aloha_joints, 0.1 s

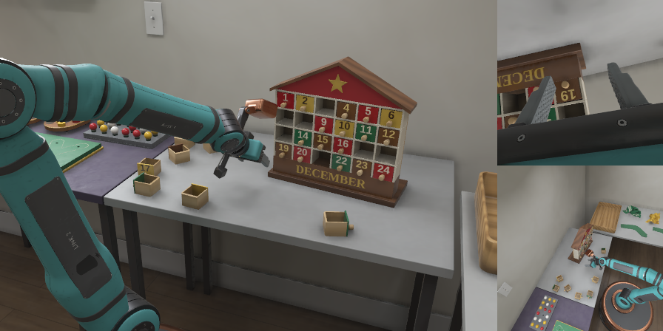R joints 10 -22 138 38 19 -45, 560 -44 99, 76 6 -65, -8 100 0, 67. Base. Camera -515 -685 671, 77 47 -43, 52 -85 1
[0.174, -0.376, 2.411, 0.655, 0.323, -0.793, 0.61, 0.000, 0.000, 0.000]

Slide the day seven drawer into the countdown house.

[0.087, -0.411, 2.405, 0.207, 0.382, -0.266, 0.61, 0.000, 0.000, 0.000]
